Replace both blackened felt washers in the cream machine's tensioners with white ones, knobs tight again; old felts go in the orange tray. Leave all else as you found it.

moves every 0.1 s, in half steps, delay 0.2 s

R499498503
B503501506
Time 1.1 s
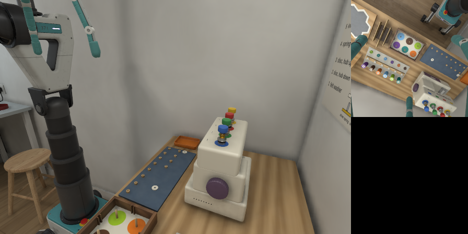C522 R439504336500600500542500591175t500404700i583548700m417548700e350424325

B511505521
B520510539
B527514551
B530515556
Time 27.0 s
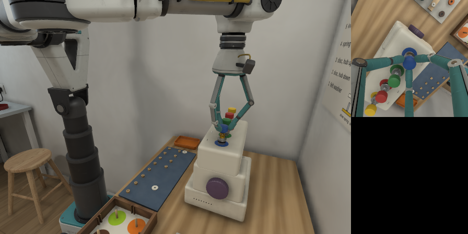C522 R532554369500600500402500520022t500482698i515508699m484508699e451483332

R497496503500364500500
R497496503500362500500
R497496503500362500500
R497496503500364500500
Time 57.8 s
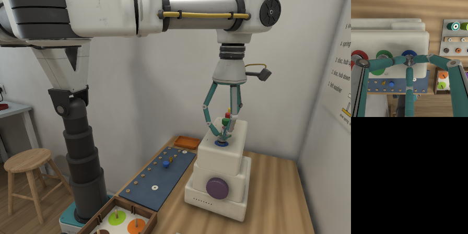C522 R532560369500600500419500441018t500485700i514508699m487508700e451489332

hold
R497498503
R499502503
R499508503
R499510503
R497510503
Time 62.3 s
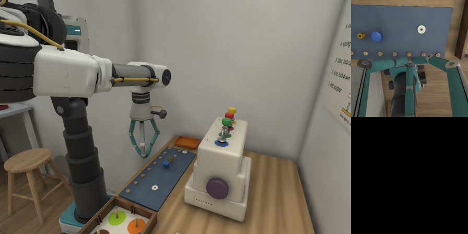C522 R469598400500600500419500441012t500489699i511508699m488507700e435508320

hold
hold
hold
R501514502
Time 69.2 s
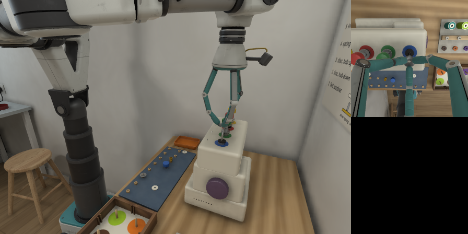C522 R531550370500600500419500441012t500488698i511507699m489506699e451485332

R382530545
R385556540
R392572535
R400584528
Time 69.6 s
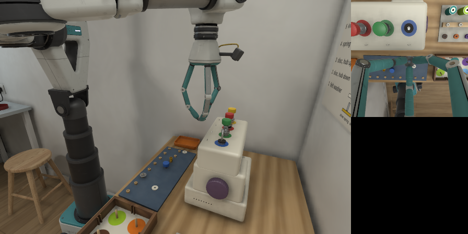C522 R515550377501600500419501441012t500488698i511507699m489506699e443485324

R401590528
R403592527
R403592527
R405592524
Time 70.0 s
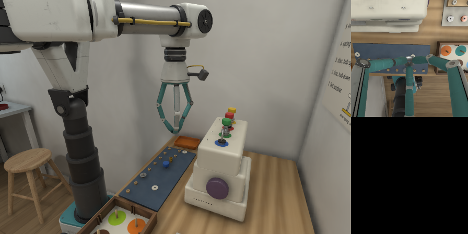C522 R498562381501600500419500441012t500488698i511507699m489506699e435492318

R405592524
R405592526e464536483
R407592526e468538488
R416592522e474536493
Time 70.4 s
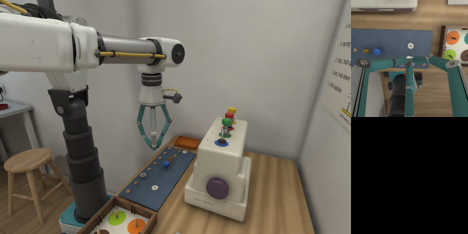C522 R479581386500600500419500441012t500488698i511507699m489506699e429499314

R432590518
R457572511
R479550508
R493526505
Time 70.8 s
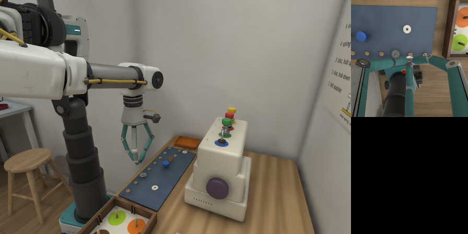C522 R464598390500600500419500441012t500488698i511507699m489506699e425506313

hold
hold
hold
R498512501
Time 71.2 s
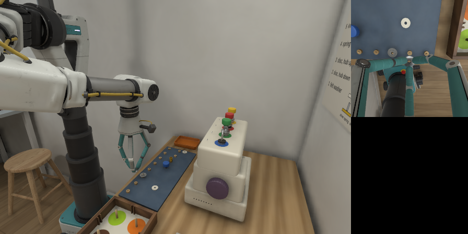C522 R462605390500600500419500441012t500488698i511507699m489506699e424509314

R498530501
R498550501
R499558503
R499554503
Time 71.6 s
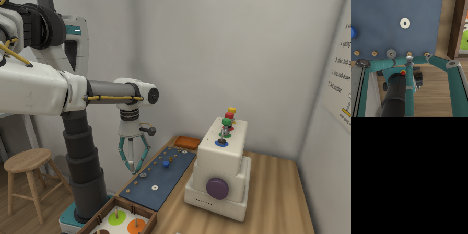C522 R462608390500600500419500441012t500488698i511507699m489506699e424510314

R496542501i484490493
R498524501t500508497i489493495m512493495
Rt500499500i498498499m503499499
Rt500494501i505502500m496503500
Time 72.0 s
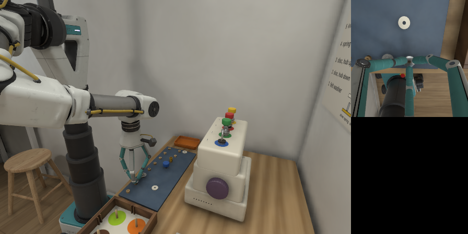C522 R462618390500600500419500441012t500488698i511507699m489506699e424515315

Rt500493502i506503501m495504501
Rt500494501m494504501
Rm497501501
Rt500500499m499500500
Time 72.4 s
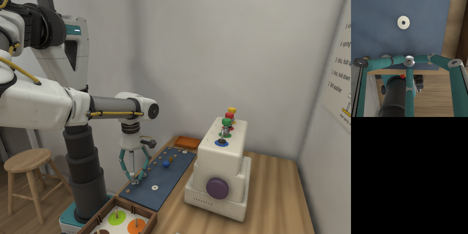C522 R462618390500600500419500441023t500482700i515509699m485509699e424516316

Rt500501500
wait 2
R499470503
R501442502
R505420502e498460488
R515414499t500501500i499500500m501499500
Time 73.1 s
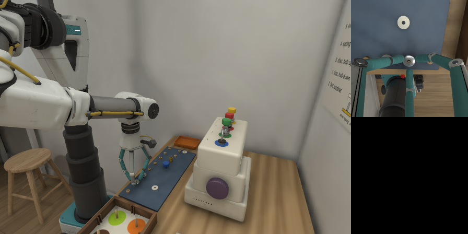C522 R462617390500600500419500441025t500481699i517510699m483510699e424515315

R538408493m501500500
R562402488
R579400484
R585398482t500499500
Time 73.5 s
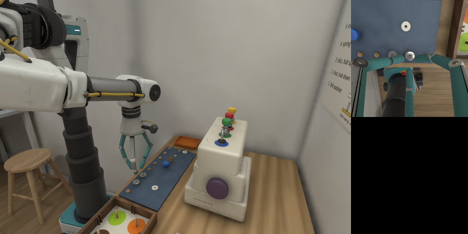C522 R465603390500600500419500441024t500482699i516510699m484509699e425508314

R587398481
R585398482
R585400482e528456513
R586400484e531454516
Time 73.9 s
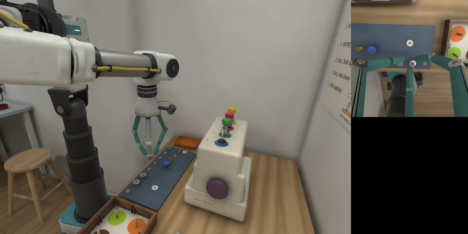C522 R479585386500600500419500441024t500482699i516510699m484509699e429501314

R586400484
R587400481
R589402480
R592408477
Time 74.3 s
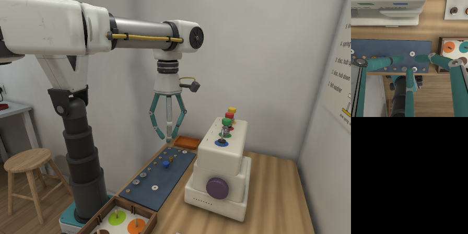C522 R493570383500600501419500441024t500481699i516510699m484510699e435493318

R599422472
R607442465
R609466460
R603488460
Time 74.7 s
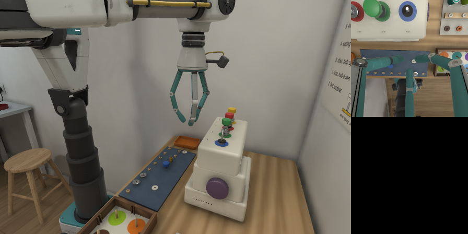C522 R512552378499600501419500441024t500481699i516510699m484510699e442486323

R574512469
R544534480
R516554492
R504566499
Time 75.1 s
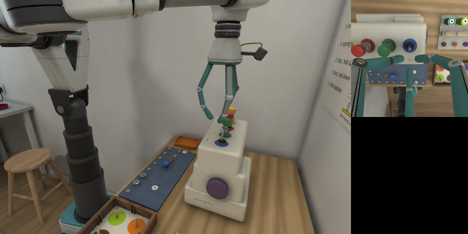C522 R530548371499600501419500441024t500481699i516510699m484510699e451484332

R499564503
R499552503
R497532503
hold
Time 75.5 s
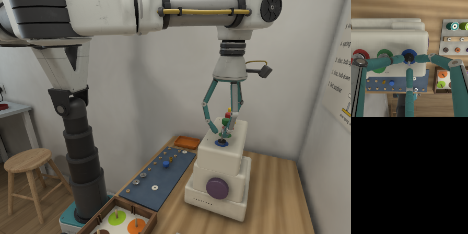C522 R532559369500600500419500441024t500481699i516510699m484510699e451489332

R497502503
Rt500503500i498498500m502498500
Rt500505500i496497500m504497500
hold
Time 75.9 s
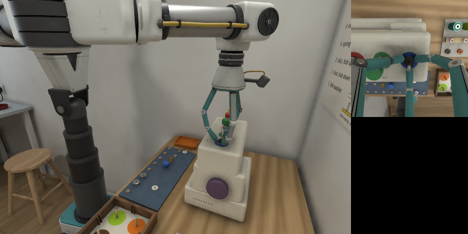C522 R532563369500600500419500441024t500481699i516510699m484510699e451491332

Rt500505500i496498500m504498500
Rt500503499i497498499m504498499
R499498503t500507497i491495496m509495496
hold
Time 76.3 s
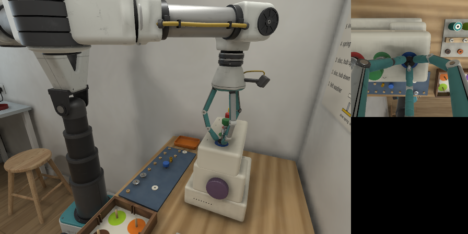C522 R532563369500600500419500441016t500486700i513507700m487507700e451491332

Rt500506498i492495497m508495497
Rt500506498i491495497m509495497
Rt500507498i490494496m510494496
Rt500508498i488493496m512493496
Rt500509497i487492495m513492495
R499496503t500511496i486491494m514492494
R499480503t500512496i484491494m516491494
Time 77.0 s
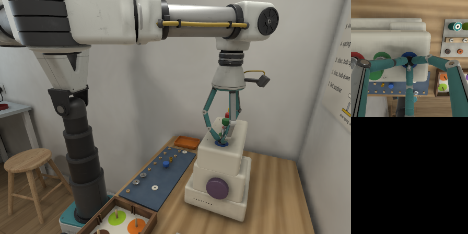C522 R532563369500600500419500441010t500489698i510506698m490506698e451491332

R499460503
R499440503
R497430503
R492432507
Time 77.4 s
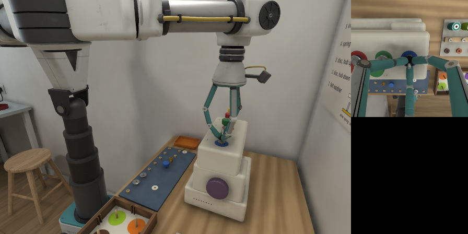C522 R532560369500600500419500441009t500490698i510506699m490506699e451490332

R481442511
R451462524
R424482536
R409502559e466498466
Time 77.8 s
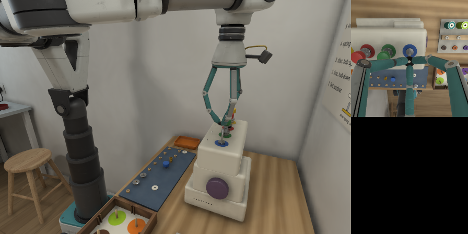C522 R530549370500600500419500441009t500490698i510506699m490506699e451485332

R414516578e483504483
R437534600
R462546612
R481556618
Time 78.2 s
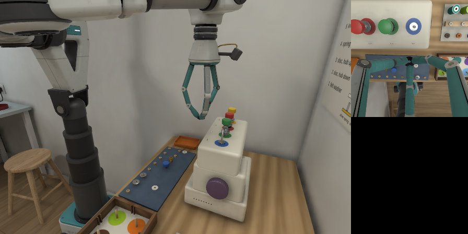C522 R516549381501600500419501441009t500490698i510506699m490506699e446484327

R491558620
R495558619
R495558619
R496558617
